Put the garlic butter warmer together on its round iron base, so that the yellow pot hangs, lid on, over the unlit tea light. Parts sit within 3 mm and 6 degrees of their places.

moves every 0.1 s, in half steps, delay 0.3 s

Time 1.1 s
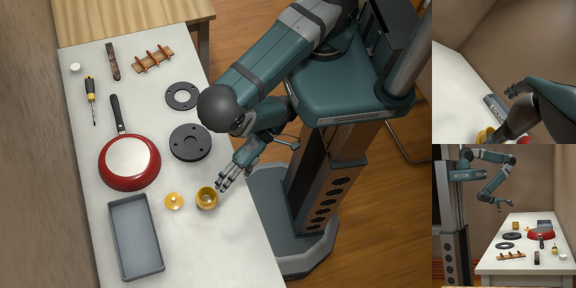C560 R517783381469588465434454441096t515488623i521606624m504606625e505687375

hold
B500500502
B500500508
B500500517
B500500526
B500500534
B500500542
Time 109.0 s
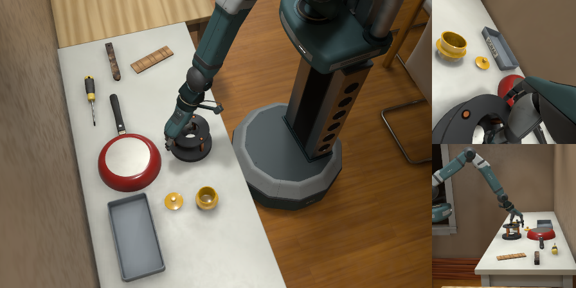C560 R476804427502600510429508430048t516504624i515590626m506543574e531677477

R500486500
R500462500
R505440492500494504500
R514430479501482510500
R526444464502470518500
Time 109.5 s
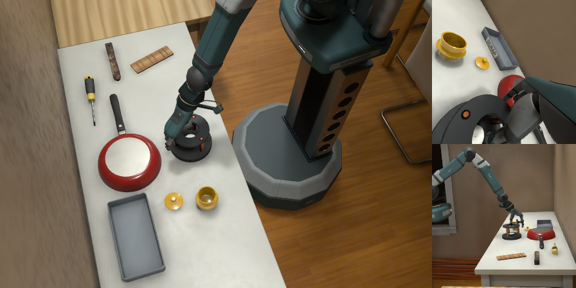C560 R476803427502600510429508430049t515503624i515590626m506543574e532676477

R535474449504458526500
R540500441505452531500
R542508436505450535500
R544510436505452537500
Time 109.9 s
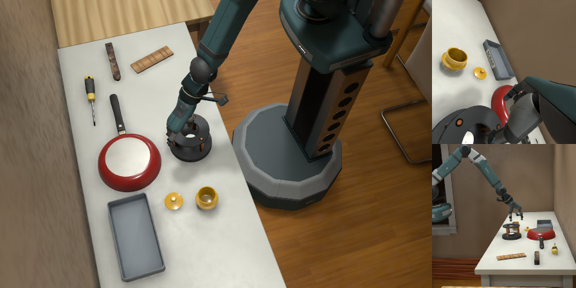C560 R478791423493599510437503422049t515503624i515590626m506543574e539669480

R546510438503454536500
R544508436502454538500
R544510436502456538500
R546510436502456540500
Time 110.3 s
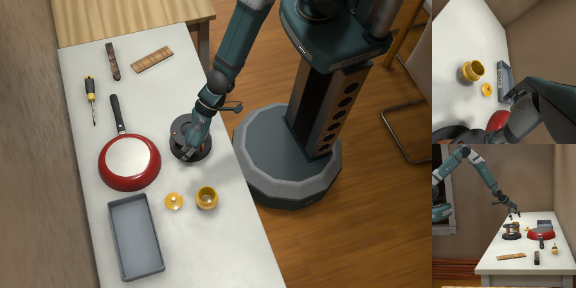C560 R485791410466594506469495405049t515503624i515590626m506543574e543670474

R546510436502458542500
R544514436502460542500
R542522440500464542500
R533532453499472534500
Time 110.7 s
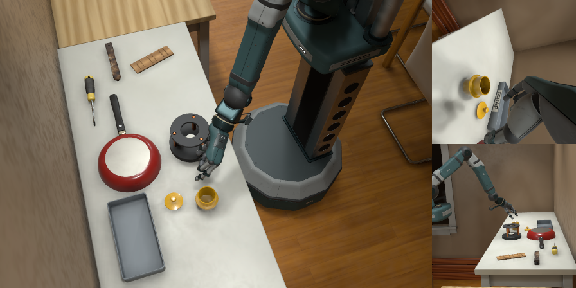C560 R493793396440580493503493400049t515503624i515590626m506543574e546674466

R521544474500484520500
R509540489499494508500
R504522496
hold
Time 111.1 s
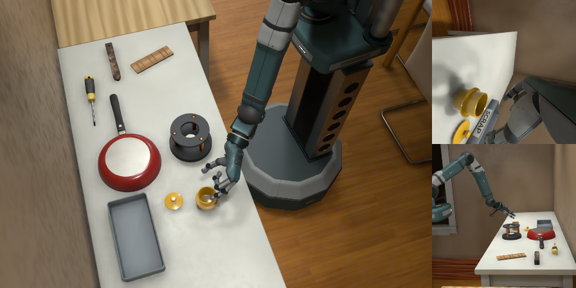C560 R500796384424560476529499404049t515503624i515590626m506543574e549683457

R502498500500500500500
hold
R496510498
R488526495
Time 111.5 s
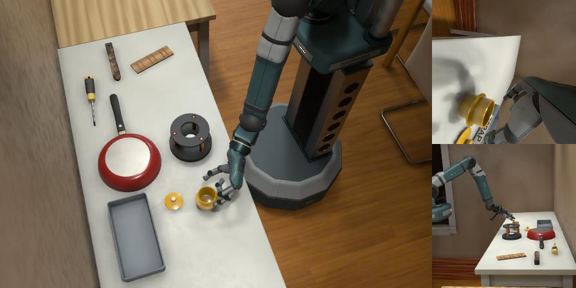C560 R502802382422557474532500405049t515503624i515590626m506543574e548688454

R484536495500502500500
R482540494
R486538497500502500500
R490528497
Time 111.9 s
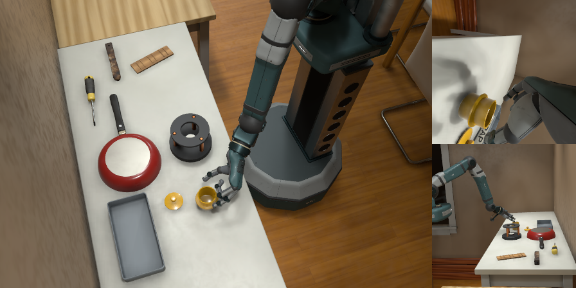C560 R501804382422557474532500405049t515503624i515590626m506543574e547690453

R494516497
hold
R500502500
hold
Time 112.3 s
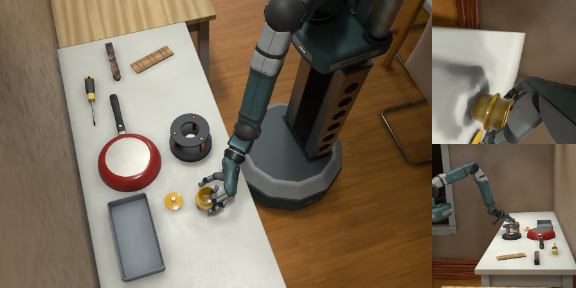C560 R498812381422557475531500405049t515503624i515590626m506543574e545697451

hold
Rt501504496i500496493
Rt500505492
Ri500496492
Rt500503493i500497492
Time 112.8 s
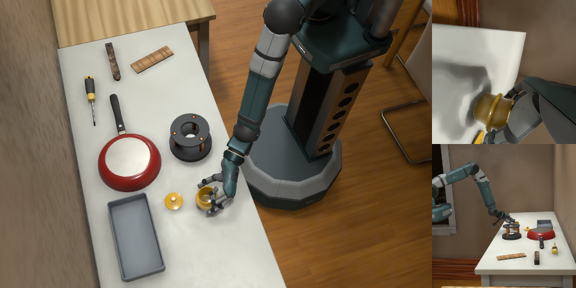C560 R497812380422557475531500405048t515503624i515590626m506543574e544698451

Rt500505491i500496493
Rt500506491i500496492
Rt500503497i501495494
Rt499498503i500497498
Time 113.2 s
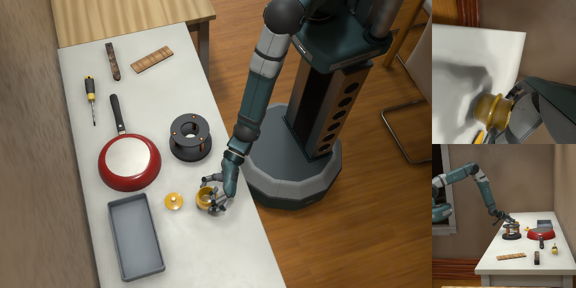C560 R497812380422557475531500405039t515509616i515583615m506543574e544698451

Rt500504501i500496502m500500499
Rt501512498i501492501m500500497
Rt501517495i501489499
Rt501514496i502488497m500500497
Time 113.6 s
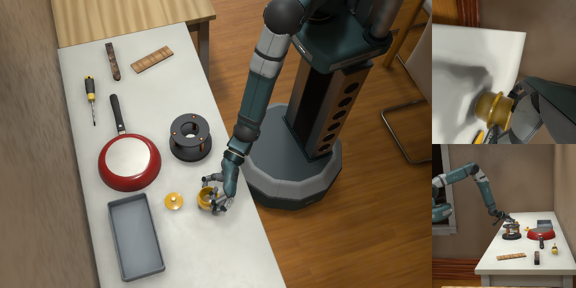C560 R497812380422557475531500405035t515511612i516579609m506543574e544698451

R500488500t501513497m500500497
R500468500m500500497
R500442502m500500497
R500416504m500500497
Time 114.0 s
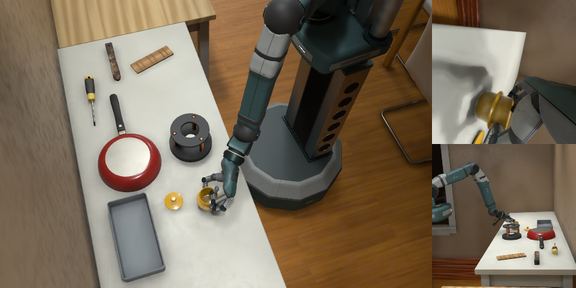C560 R497812380422557475531500405031t516515610i515579611m506543571e544698451

R496400516500502500500
R491396533500504500500m500500497
R484408559500508500500
R478430584500512500500
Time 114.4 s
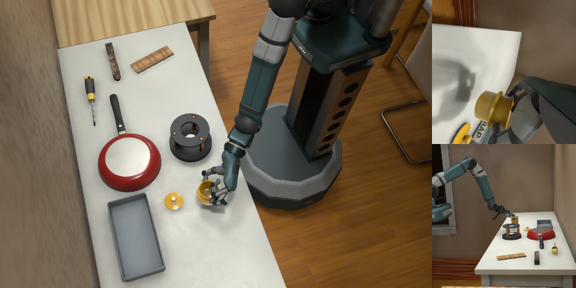C560 R497799381422557475531500405031t516515610i516579611m506543567e546689454

R472456602500516498500m500501498
R467480611500518500500
R465494615500518500500
R467502617500520500500
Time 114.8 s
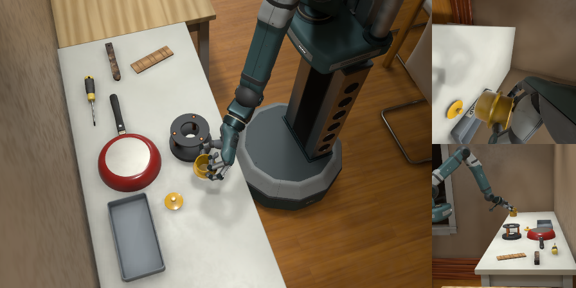C560 R494781395420557480524500403031t516515610i516579611m506543564e550672466

R467510613500520500500
R470520604500520500500
R474530580502516500500
R483536551502510500500
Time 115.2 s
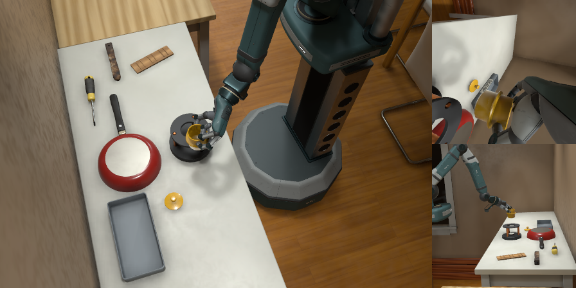C560 R488780419419557491511499401032t516515610i516579611m506544563e548665476

R490530525
hold
R498502504
hold
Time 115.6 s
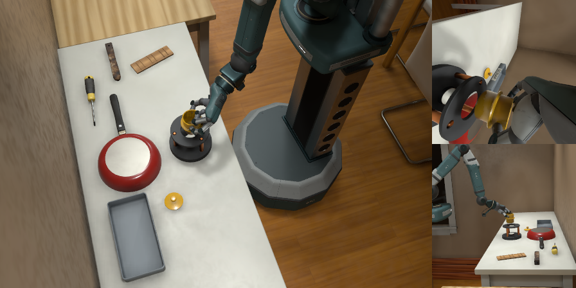C560 R484786433418558498502500400032t516515610i516579611m506544563e542667479

hold
R498502502498502502500
R496506504
R494508503498502502500
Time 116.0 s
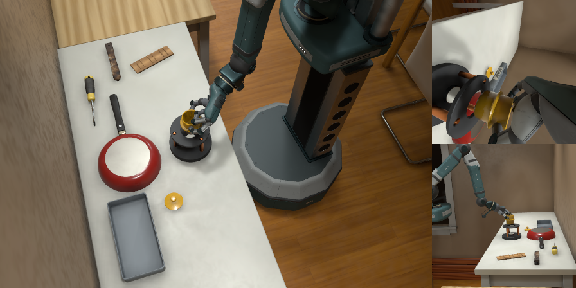C560 R484787434418557499502500400032t516515610i516579611m506544563e540668479

R494506503498502502500
R498506504
R500508502
R500512500
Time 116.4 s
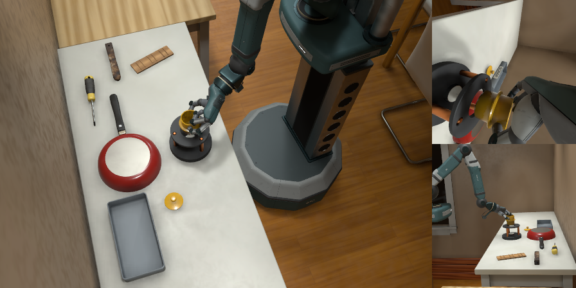C560 R483789434417556499500498400032t516515610i516579611m506544563e539670478

R500516500
R500520500
R500522500
R500524500
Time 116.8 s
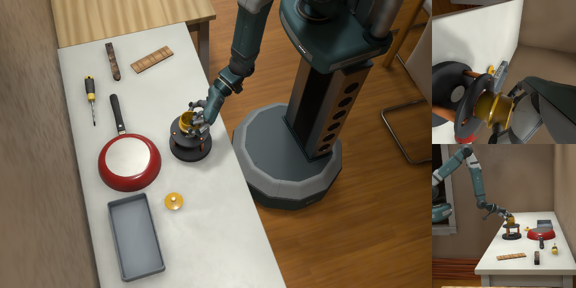C560 R483791434417556499500498400032t516515610i516579611m506544563e537672477

R500520500
R502516500
R502512500
R500510500
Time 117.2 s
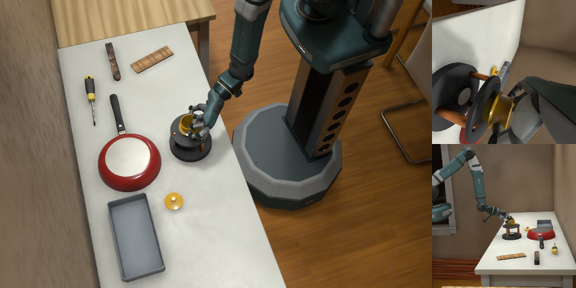C560 R482796434417556499500498400032t516515610i516579611m506544563e535676475

R500506500
hold
hold
R500502500t501506500i501493499
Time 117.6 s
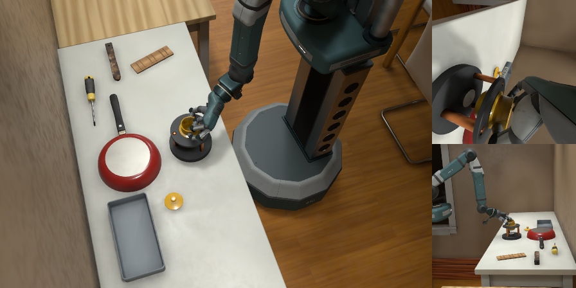C560 R482798434417556499500498400032t516515610i516579611m506544563e533678473

Rt501500500i500499500
Rt499498504i500502504
Rt499497507i500501506
Rt499495510i500504510m500500502
Rt500495508i500504508m500497505
Rt501497504i500505505m500499509
Rt500499501i500503501
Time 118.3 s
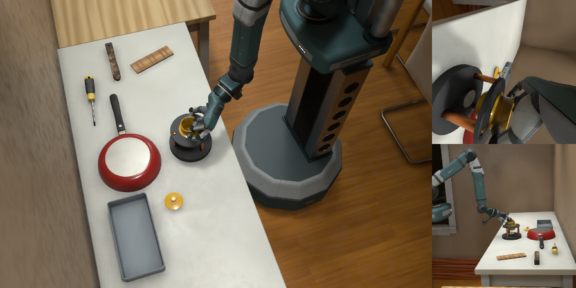C560 R483798434417556499500498400036t515513613i515581615m506544563e533679473

R506490501t501499500m500500507
R516470502500498500500t500498500i500501499m500501507
R514458483500494500500m500501504
R499462448500492500500m500501500
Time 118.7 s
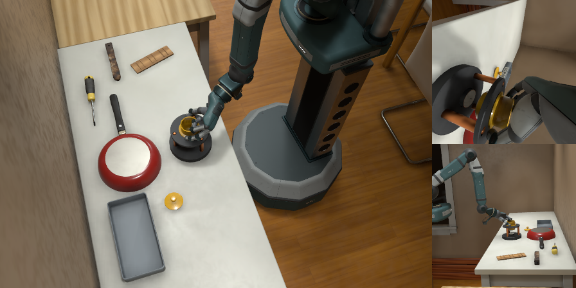C560 R483798434417556499500498400042t515508621i515587622m506543571e533679473

R484474414500490500500
R478488391502488500500
R477496381502488498500t500501500
R477500377500488498500
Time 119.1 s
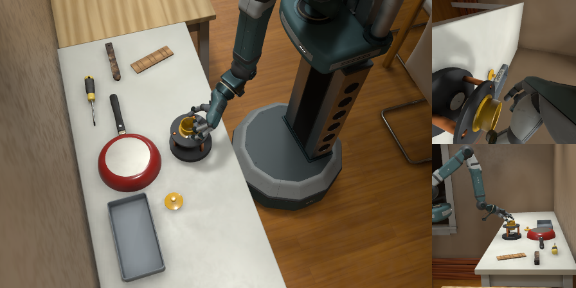C560 R484791430417556496504498400045t515506621i515587622m506544576e538673474

R480512376500488498500t505503500
R479524380500490500500t501501500
R482544398500492500500
R489568423500494500500
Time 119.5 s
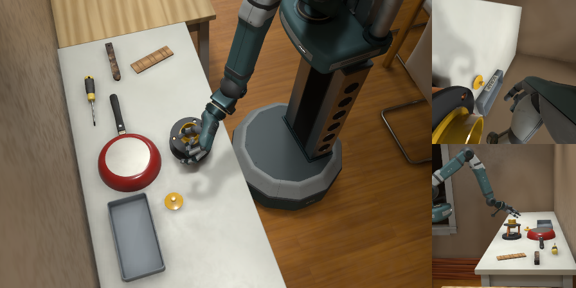C560 R479790406418557490512499401046t513505621i515588622m506544574e540677468

R495576449500496500500
R500568474
R503546490t501500500
hold
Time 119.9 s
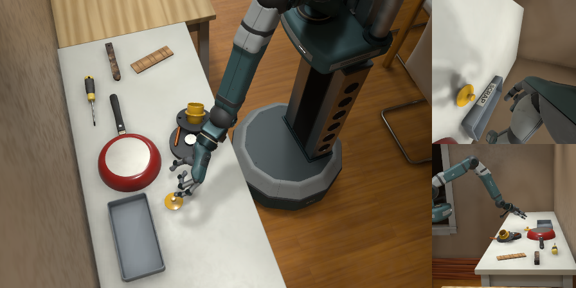C560 R474798385419557485518500402045t514506621i515588622m506544574e538691459

R502504498
hold
hold
hold
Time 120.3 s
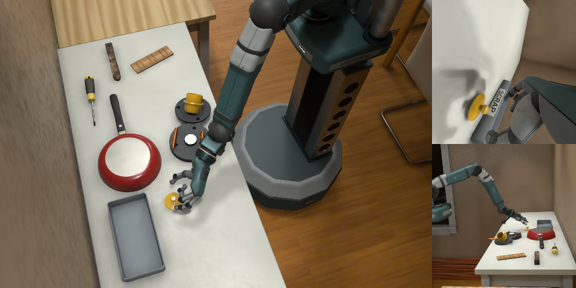C560 R474808382420557484519500402045t515506621i515588622m506544574e536700455

R498506500t501506494i501489486
R494514499t501512485i501488486
R492518499t501512486i501490488
R494518499t500509491i500493497
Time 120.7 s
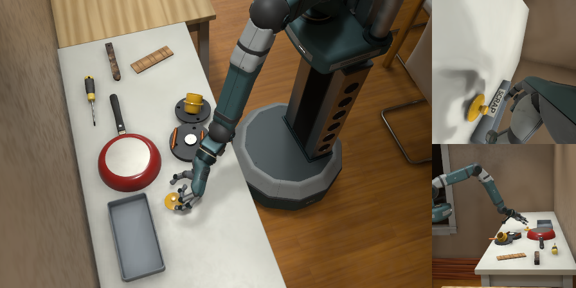C560 R474809381419557484519500402045t515506621i515587621m506544574e536700455

R494514499t500507497i500495499
R494516499t500500499i501495499m500500499
R492516499500502500500t500501500i500499500m499500500
R492516499t500501500m499500500
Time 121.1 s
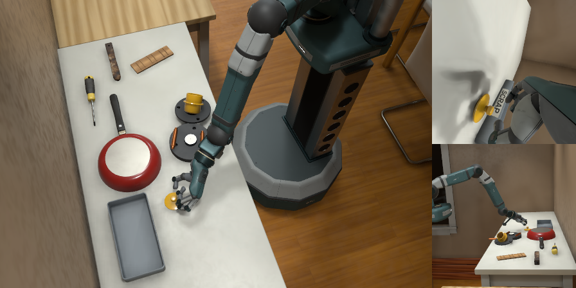C560 R473812381419557485519500402024t516519607i516573608m506544574e535703454

R494518499m500500501
R494516497t500502499i500497499m501500500
R494516497t500501500i500500499
R494516499
